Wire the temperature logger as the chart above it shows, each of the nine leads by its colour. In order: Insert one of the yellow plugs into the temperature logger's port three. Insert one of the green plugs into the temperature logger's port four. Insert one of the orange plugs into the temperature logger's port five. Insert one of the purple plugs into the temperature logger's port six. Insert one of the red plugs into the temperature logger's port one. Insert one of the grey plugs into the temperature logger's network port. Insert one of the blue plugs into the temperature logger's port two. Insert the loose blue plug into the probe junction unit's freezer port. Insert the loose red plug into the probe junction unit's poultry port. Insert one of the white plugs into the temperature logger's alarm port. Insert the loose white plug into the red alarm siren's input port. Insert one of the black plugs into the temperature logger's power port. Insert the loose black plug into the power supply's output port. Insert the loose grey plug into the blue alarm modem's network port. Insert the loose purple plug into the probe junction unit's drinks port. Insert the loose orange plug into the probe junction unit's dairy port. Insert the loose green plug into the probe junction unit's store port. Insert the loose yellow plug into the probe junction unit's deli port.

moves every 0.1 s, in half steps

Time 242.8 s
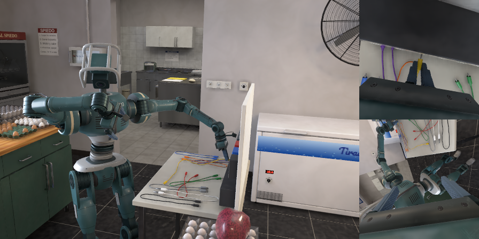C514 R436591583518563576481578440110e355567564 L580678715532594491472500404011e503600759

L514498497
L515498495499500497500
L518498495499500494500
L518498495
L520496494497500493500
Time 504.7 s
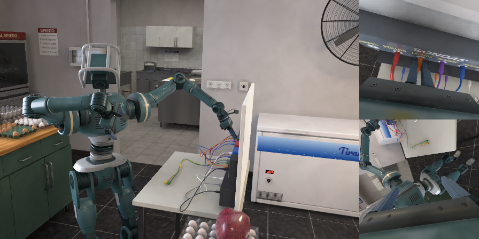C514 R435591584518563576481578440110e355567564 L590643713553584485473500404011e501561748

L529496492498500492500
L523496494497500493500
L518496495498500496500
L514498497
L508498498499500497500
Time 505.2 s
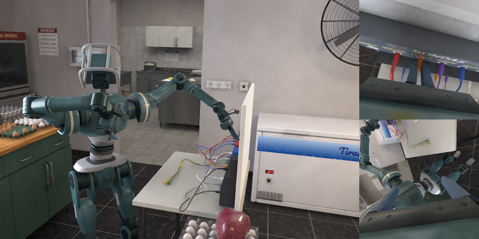C514 R435591584518563576481578440110e355567564 L590643713552584485473500404011e501561748

L503498499498500499500
hold
hold
hold
L500500500500500500500
hold
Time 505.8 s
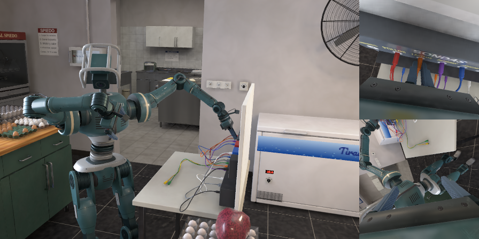C514 R436591583518563576481578440110e355567564 L590642713552584485473500404011e501561748

hold
hold
L500500500500500500512
hold
hold
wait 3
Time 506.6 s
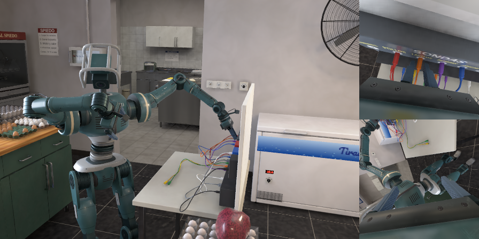C514 R436591583518563576481578440110e355567564 L590642713552584485473500404023e501561748

L485486505
L465472511500504500500
L432466521500512500500
L401474529501522503500
L381488526502530504500
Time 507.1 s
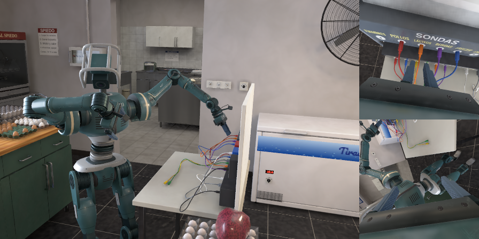C514 R436591583518563576481578440110e355567564 L577637717550584481465500406023e489554755

L372504515503538507500
L371518493503544507500e421500549
L374528471505548508500
L381536452505550508500
L386540441505554508500
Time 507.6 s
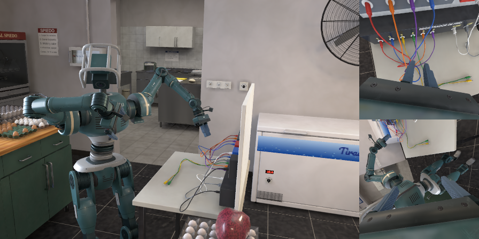C514 R436591583518563576481578440110e355567564 L544641714536587467431501427023e471554767

L391542437507556507500
L396542436508556505500
L405542434507558504500e528508494
L417544430507556504500e552516486
L436546418507554504500e580528475
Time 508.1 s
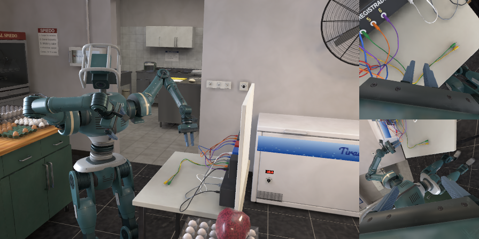C514 R436591583518563576481578440110e355567564 L518652696513591460404501471023e475557767

L448548407508552503500e602548463
L450552397508550503500e613578461
L445552389506546502500e612616458
L438550393504538500500e597650456
L431550403504534498500
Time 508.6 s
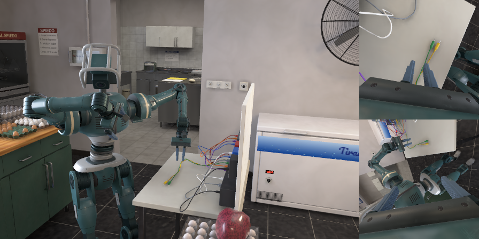C514 R436591583518563576481578440110e355567564 L502666669495593465401500514023e503583757

L434562417504528498500
L441576433503524499500
L458574454500516500500
L479558477
L494534494
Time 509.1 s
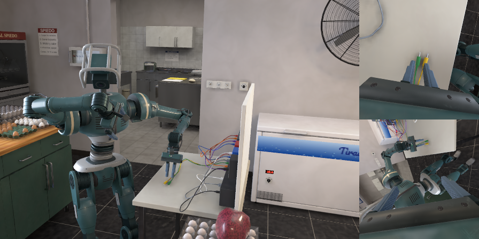C514 R436591583518563576481578440110e355567564 L490683654490594468405500532023e510617744

L498514499
L498504499
hold
hold
L500500500500500500494
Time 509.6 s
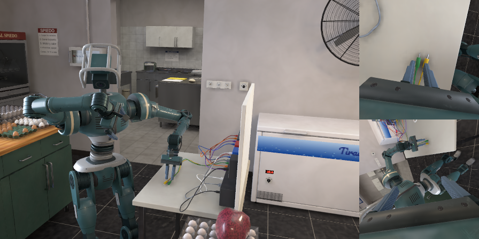C514 R436591583518563576481578440110e355567564 L490685653490594468405500532023e510618744

L503504499
L506508499500498500500
L506510499502496501500
L504510500
L503510499
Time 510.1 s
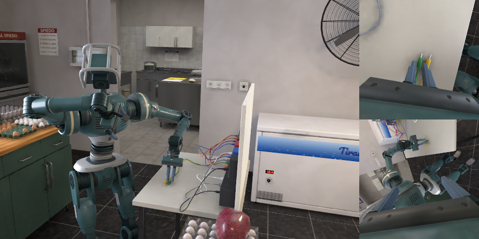C514 R436591583518563576481578440110e355567564 L491687653490594468405500530017e510619743

L500510500
L500512500
L500512500
L500500500
L497498501
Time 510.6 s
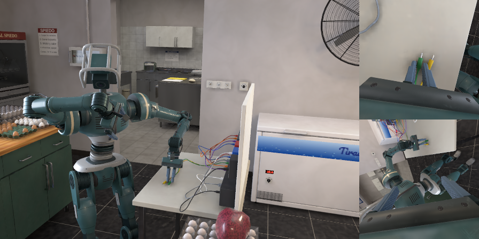C514 R436591583518563576481578440110e355567564 L491688653490594468405500530017e510620743

hold
hold
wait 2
L500500500500500500505
L497500501
L494500501
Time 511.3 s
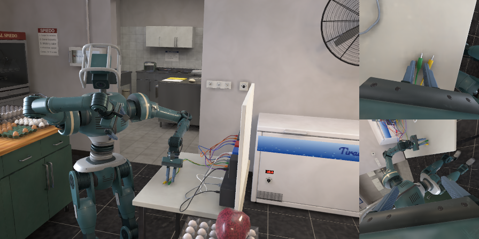C514 R436591583518563576481578440110e355567564 L490688653490594468405500530022e510620743

L493500503
L496502502
hold
hold
hold
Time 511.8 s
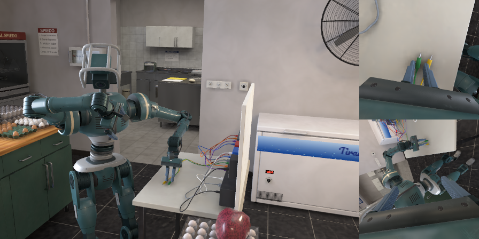C514 R436591583518563576481578440110e355567564 L490688653490594468405500530022e510620743

L500504500
L503506499
L503510499
L500500500
hold
